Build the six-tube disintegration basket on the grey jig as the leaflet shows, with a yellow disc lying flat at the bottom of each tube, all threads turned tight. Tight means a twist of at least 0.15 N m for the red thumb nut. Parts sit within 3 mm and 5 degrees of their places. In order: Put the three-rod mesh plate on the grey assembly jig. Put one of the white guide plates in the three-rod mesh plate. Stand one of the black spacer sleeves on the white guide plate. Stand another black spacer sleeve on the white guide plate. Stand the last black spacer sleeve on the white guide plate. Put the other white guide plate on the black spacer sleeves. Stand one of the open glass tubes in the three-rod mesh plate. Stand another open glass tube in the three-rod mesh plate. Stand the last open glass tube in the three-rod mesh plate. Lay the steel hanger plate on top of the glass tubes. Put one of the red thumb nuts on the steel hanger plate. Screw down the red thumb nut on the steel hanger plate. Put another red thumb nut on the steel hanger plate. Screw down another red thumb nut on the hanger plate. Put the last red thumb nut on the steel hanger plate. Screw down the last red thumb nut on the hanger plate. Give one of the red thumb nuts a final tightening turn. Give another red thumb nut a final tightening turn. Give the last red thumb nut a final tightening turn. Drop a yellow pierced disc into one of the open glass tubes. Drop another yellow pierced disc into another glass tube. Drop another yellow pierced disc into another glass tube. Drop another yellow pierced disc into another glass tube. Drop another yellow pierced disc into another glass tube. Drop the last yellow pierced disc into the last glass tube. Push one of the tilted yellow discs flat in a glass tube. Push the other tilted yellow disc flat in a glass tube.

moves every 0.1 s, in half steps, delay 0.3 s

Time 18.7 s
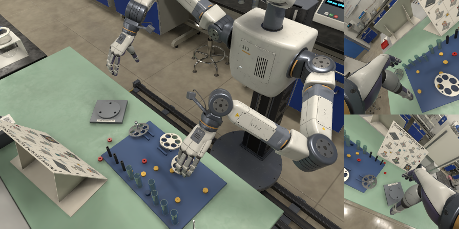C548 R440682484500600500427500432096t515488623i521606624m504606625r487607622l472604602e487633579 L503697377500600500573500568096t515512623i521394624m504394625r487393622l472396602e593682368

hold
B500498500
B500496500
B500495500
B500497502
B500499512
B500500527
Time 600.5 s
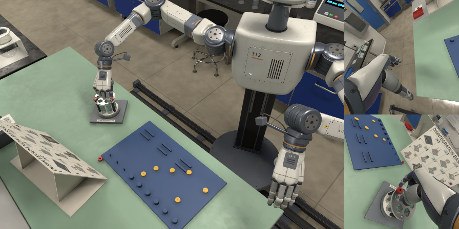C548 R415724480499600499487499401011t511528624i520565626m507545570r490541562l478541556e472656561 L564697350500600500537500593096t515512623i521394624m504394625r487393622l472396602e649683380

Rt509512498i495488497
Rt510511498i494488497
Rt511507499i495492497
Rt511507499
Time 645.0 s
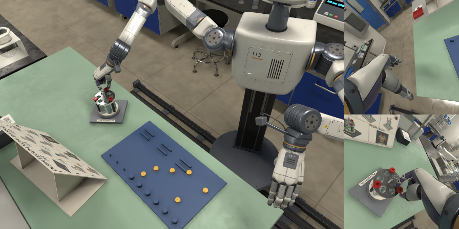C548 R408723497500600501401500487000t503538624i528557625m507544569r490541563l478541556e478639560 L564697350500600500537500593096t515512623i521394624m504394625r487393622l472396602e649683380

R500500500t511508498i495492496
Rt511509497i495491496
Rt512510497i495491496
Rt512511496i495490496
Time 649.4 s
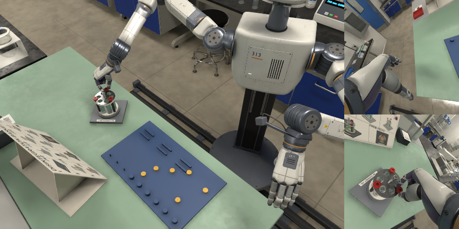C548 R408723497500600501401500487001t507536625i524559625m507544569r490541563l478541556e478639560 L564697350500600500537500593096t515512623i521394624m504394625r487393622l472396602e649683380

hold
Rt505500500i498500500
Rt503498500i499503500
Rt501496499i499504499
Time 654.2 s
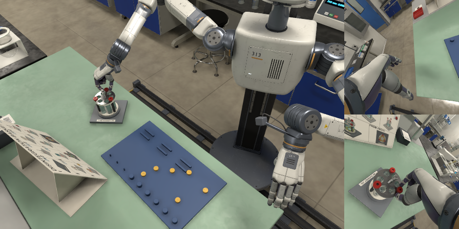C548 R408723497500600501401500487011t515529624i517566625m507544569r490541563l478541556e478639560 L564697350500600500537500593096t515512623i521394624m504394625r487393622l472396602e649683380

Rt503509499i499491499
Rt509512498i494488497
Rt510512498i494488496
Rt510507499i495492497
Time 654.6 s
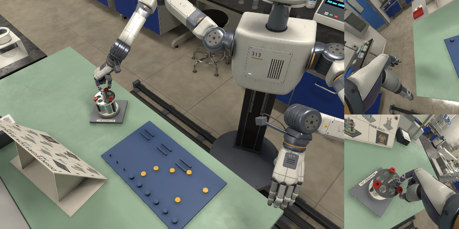C548 R408723497500600501401500487000t503537624i529558625m507544569r490541563l478541556e478639560 L564697350500600500537500593096t515512623i521394624m504394625r487393622l472396602e649683380

Rt510507499i495492497
Rt511508498
Rt511509497i495491496
Rt512510497i495491496
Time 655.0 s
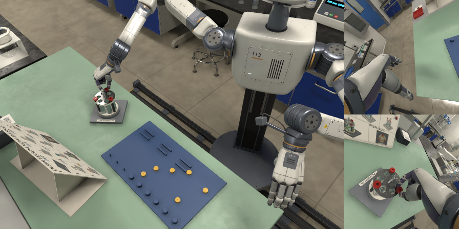C548 R408723497500600501401500487000t505537625i526557625m507544569r490541563l478541556e478639560 L564697350500600500537500593096t515512623i521394624m504394625r487393622l472396602e649683380

Rt512511496i495490496
Ri496489496
hold
Rt508514496
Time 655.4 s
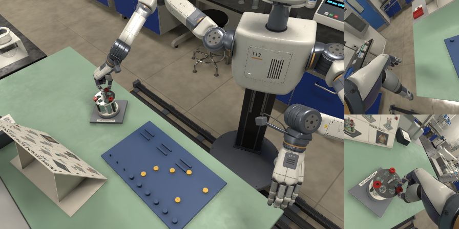C548 R408723497500600501401500487003t509534625i521560626m507544569r490541563l478541556e478639560 L564697350500600500537500593096t515512623i521394624m504394625r487393622l472396602e649683380

Rt504499499i498502499
Rt503496499i498505499
Rt500496500i500504500
Rt494498500i505502500
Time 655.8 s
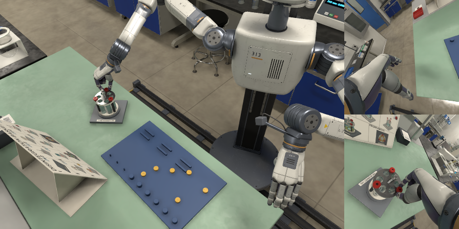C548 R408723497500600501401500487005t515533625i516562626m507544569r490541563l478541556e478639560 L564697350500600500537500593096t515512623i521394624m504394625r487393622l472396602e649683380

Rt489502500i511498500
Rt487506500i513494500
Rt491508500i508493500
Rt499509499i501492499
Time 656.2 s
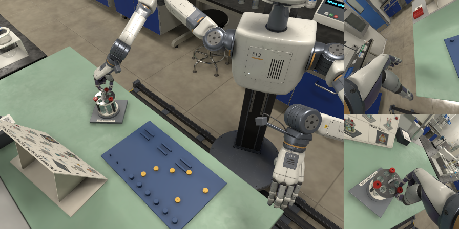C548 R408723497500600501401500487011t513529625i519566625m507544569r490541563l478541556e478639560 L564697350500600500537500593096t515512623i521394624m504394625r487393622l472396602e649683380

Rt507511499i496489498
Rt510512498i494488497
Rt511507499i495492497
hold
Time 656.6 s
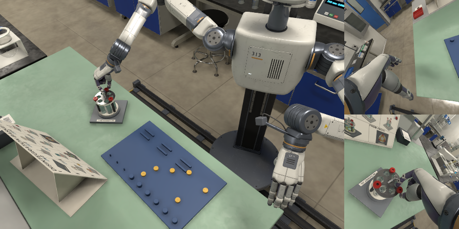C548 R408723497500600501401500487000t503537624i528558625m507544569r490541563l478541556e478639560 L564697350500600500537500593096t515512623i521394624m504394625r487393622l472396602e649683380

Rt511507498i496492496
Rt510509497i495491496
Rt511510497i495491496
Rt511511496i495490496
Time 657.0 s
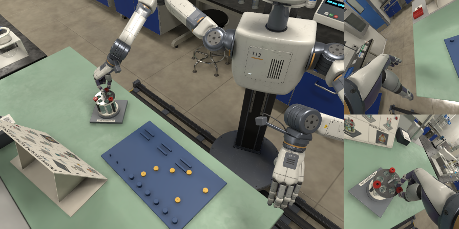C548 R408723497500600501401500487000t507536625i525558625m507544569r490541563l478541556e478639560 L564697350500600500537500593096t515512623i521394624m504394625r487393622l472396602e649683380

Ri496489496
Ri497488496
Rt507513495i498488496
Rt503499500i498501500
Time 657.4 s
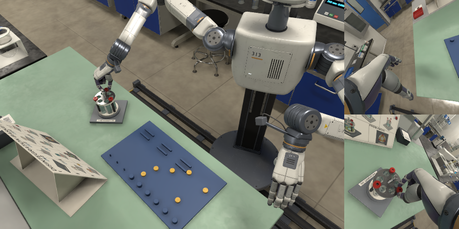C548 R408723497500600501401500487003t512534625i520561625m507544569r490541563l478541556e478639560 L564697350500600500537500593096t515512623i521394624m504394625r487393622l472396602e649683380

Rt502496500i499504500
Rt501496500i500505500
Rt496497500i503503500
Rt490500500i508500500
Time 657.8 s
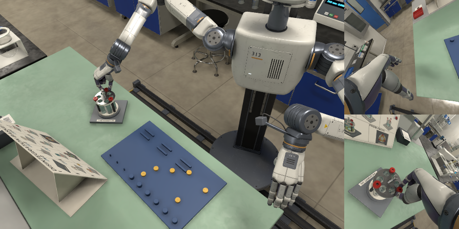C548 R408723497500600501401500487006t516532625i516562626m507544569r490541563l478541556e478639560 L564697350500600500537500593096t515512623i521394624m504394625r487393622l472396602e649683380

Rt486505500i512496500
Rt488507500i511494500
Rt496508499i505493499
Rt505510499i498490498
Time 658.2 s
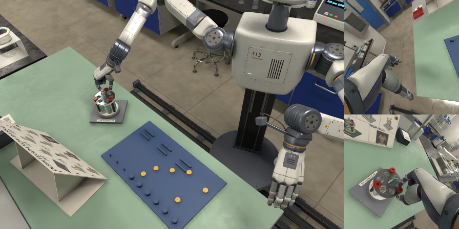C548 R408723497500600501401500487010t510529625i521565626m507544569r490541563l478541556e478639560 L564697350500600500537500593096t515512623i521394624m504394625r487393622l472396602e649683380

Rt510512498i494487497
Rt511508499i494491497
Rt510507499
Rt510507498
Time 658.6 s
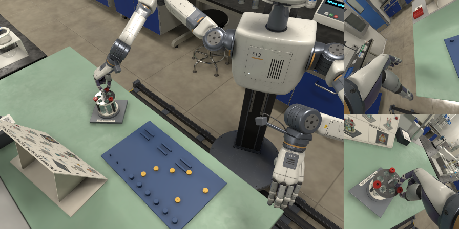C548 R408723497500600501401500487000t504538624i528556625m507544569r490541563l478541556e478639560 L564697350500600500537500593096t515512623i521394624m504394625r487393622l472396602e649683380

Rt511508497i496492496
Rt511509497i495491496
Rt511510497i494491496
Rt511511496i495490496
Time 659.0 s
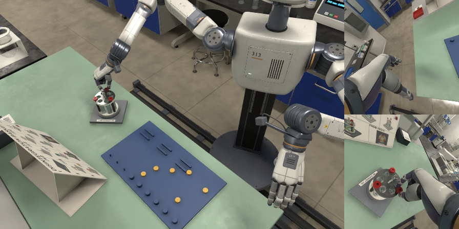C548 R408723497500600501401500487000t506537625i525558625m507544569r490541563l478541556e478639560 L564697350500600500537500593096t515512623i521394624m504394625r487393622l472396602e649683380

Ri496489496
Rt509513495
Rt504500500i498500500
Rt503498500i499503500
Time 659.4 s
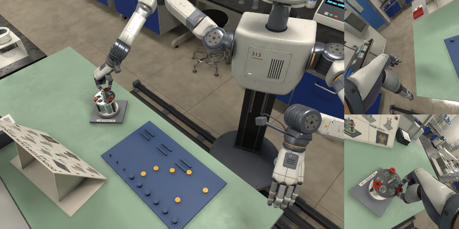C548 R408723497500600501401500487004t512533625i518561625m507544569r490541563l478541556e478639560 L564697350500600500537500593096t515512623i521394624m504394625r487393622l472396602e649683380

Rt502496500i499505500
Rt499497500i502503500
Rt493499500i507501500
Rt487503500i511497500
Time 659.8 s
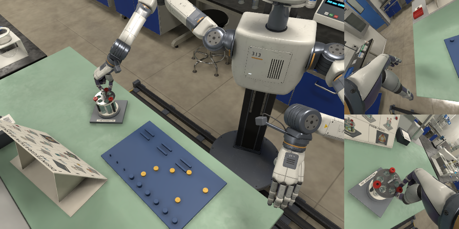C548 R408723497500600501401500487008t516531625i515564626m507544569r490541563l478541556e478639560 L564697350500600500537500593096t515512623i521394624m504394625r487393622l472396602e649683380

Rt487506500i512494500
Rt492508499i507493499
Rt501509499i500491498
Rt508512498i495489497
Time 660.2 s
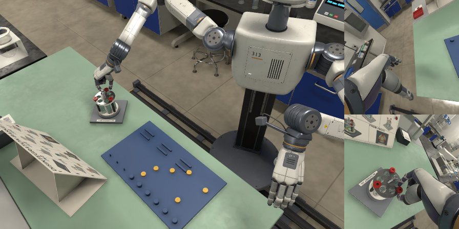C548 R408723497500600501401500487009t507530625i525564626m507544569r490541563l478541556e478639560 L564697350500600500537500593096t515512623i521394624m504394625r487393622l472396602e649683380

Rt510512498i494488497
Rt511508499i495492497
Ri495492497
R500502500t511508498i495492496
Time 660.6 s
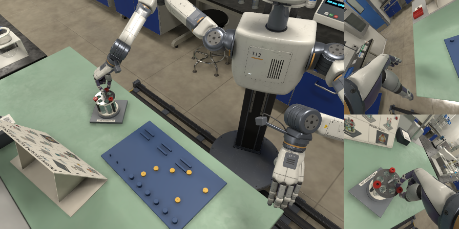C548 R408723497500600501401500487000t504538624i527557625m507544569r490541563l478541556e478639560 L564697350500600500537500593096t515512623i521394624m504394625r487393622l472396602e649683380

Rt511509497i495491496
Rt512510497i495491496
Rt512511496i495490496
Ri496489496
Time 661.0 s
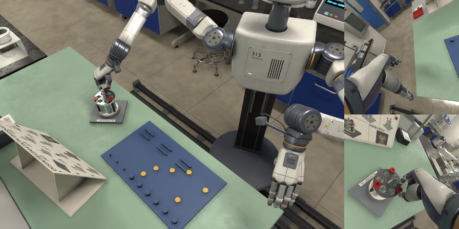C548 R408723497500600501401500487000t506536625i524559625m507544569r490541563l478541556e478639560 L564697350500600500537500593096t515512623i521394624m504394625r487393622l472396602e649683380

Rt510513496i497488496
hold
Rt504499500i498501500
Rt501496500i499504500
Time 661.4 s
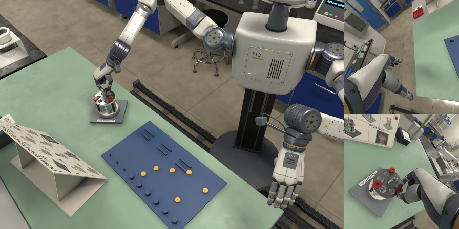C548 R408723497500600501401500487004t512533625i518562626m507544569r490541563l478541556e478639560 L564697350500600500537500593096t515512623i521394624m504394625r487393622l472396602e649683380

Rt500495499
Rt496497499i505502499
Rt490501500i510499500
Rt487505500i513496500
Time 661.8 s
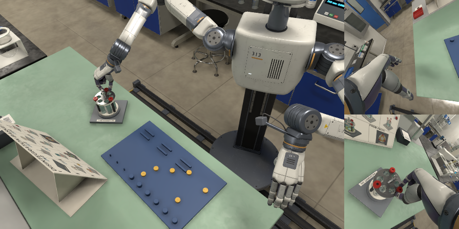C548 R408723497500600501401500487008t516531625i515565626m507544569r490541563l478541556e478639560 L564697350500600500537500593096t515512623i521394624m504394625r487393622l472396602e649683380

Rt490508500i510494500
Rt497509499i503492499
Rt505511499i496489498
Rt509512498i493488496
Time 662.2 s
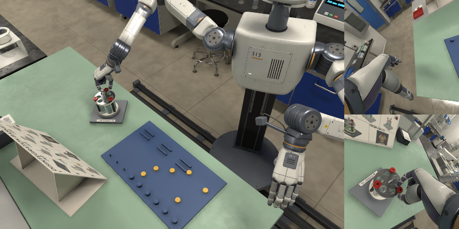C548 R408723497500600501401500487005t503533624i529562625m507544569r490541563l478541556e478639560 L564697350500600500537500593096t515512623i521394624m504394625r487393622l472396602e649683380

Rt511507499i495492497
hold
Ri496492497
Rt510508498i495492497
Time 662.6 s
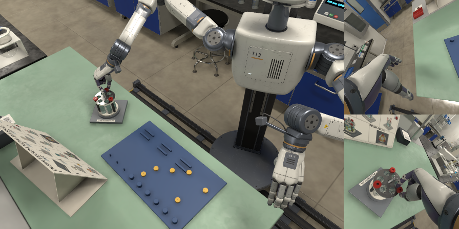C548 R408723497500600501401500487000t504539624i526556625m507544569r490541563l478541556e478639560 L564697350500600500537500593096t515512623i521394624m504394625r487393622l472396602e649683380

Rt511509497i495491496
Rt512510496i495491496
Ri495490496
Rt510512496
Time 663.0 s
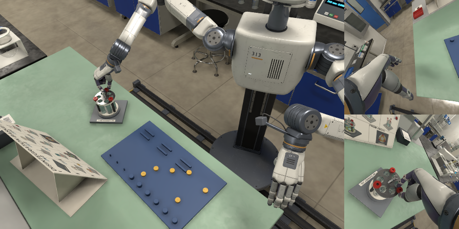C548 R408723497500600501401500487001t508536625i523559626m507544569r490541563l478541556e478639560 L564697350500600500537500593096t515512623i521394624m504394625r487393622l472396602e649683380

Rt509513496
Rt504499500i498501500
Rt504497500i498504500
Rt503496500i498505500
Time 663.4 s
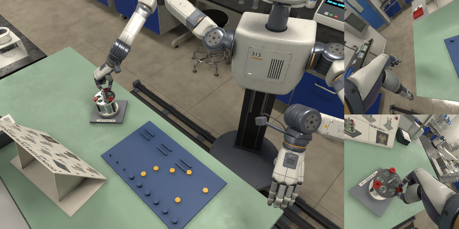C548 R408723497500600501401500487004t513533625i517561625m507544569r490541563l478541556e478639560 L564697350500600500537500593096t515512623i521394624m504394625r487393622l472396602e649683380

Rt498497500i502503500
Rt492499500i508500500
Rt487504500i512496500
Rt488507500i512494500
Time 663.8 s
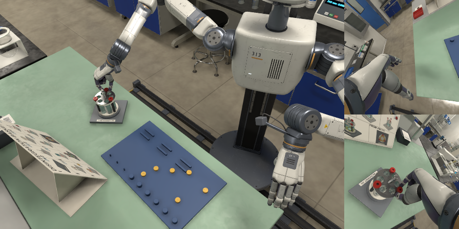C548 R408723497500600501401500487010t516530625i515565626m507544569r490541563l478541556e478639560 L564697350500600500537500593096t515512623i521394624m504394625r487393622l472396602e649683380

Rt494508499i506493499
Rt503510499i499491498
Rt509511498i494488497
Rt510511498i494489496
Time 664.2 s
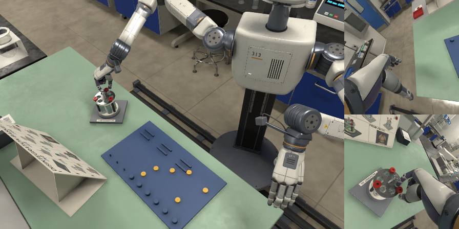C548 R408723497500600501401500487004t502534625i529561626m507544569r490541563l478541556e478639560 L564697350500600500537500593096t515512623i521394624m504394625r487393622l472396602e649683380

Rt510507499i495492497
Rt510506499
Rt511507498i495492497
Rt512508497i495492496
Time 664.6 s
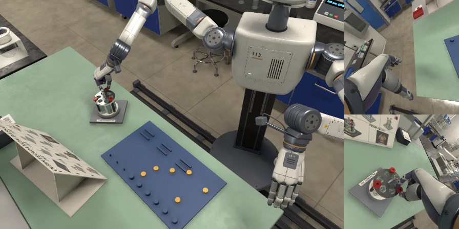C548 R408723497500600501401500487000t505539624i526556625m507544569r490541563l478541556e478639560 L564697350500600500537500593096t515512623i521394624m504394625r487393622l472396602e649683380

Rt512509497i494492496
Rt512510497
Rt513511496i496490496
R500500502
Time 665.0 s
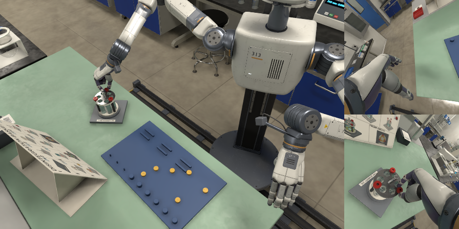C548 R408723497500600501401500487001t506536624i523559625m507544569r490541563l478541556e478639560 L564697350500600500537500593096t515512623i521394624m504394625r487393622l472396602e649683380

hold
Rt507508498i499493498
Rt506500500i499501500
Rt506495500i498505500
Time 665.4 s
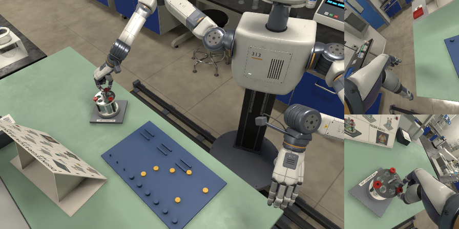C548 R408723497500600501401500486004t511534624i517561625m507544569r490541563l478541556e478639560 L564697350500600500537500593096t515512623i521394624m504394625r487393622l472396602e649683380

hold
Rt502497500i500503500
hold
Rt499499500
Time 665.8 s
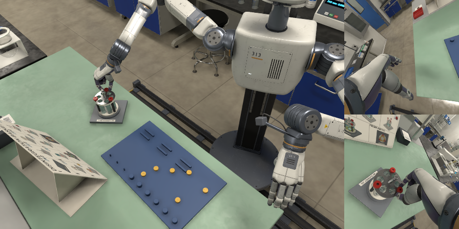C548 R408723497500600501401500487009t516530624i515564625m507544569r490541563l478541556e478639560 L564697350500600500537500593096t515512623i521394624m504394625r487393622l472396602e649683380

Rt500501500
Rt499500500i499500500m500500502r500500501l500500501
Rt499499500r500499503l500500502
Rm500500502
Rt499497500i500501500m499500502r500500502
Rm499500502l500499501
Rm500500502
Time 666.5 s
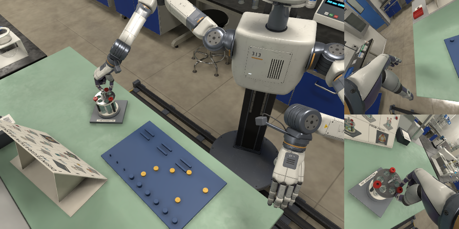C548 R408723497500600501401500487012t516528624i515567625m507544571r490540565l478541557e478639560 L564697350500600500537500593096t515512623i521394624m504394625r487393622l472396602e649683380

hold
Rm500500501l501499501
hold
Rm500500501
R500498500
R500490500
R500482500
R500484500
hold
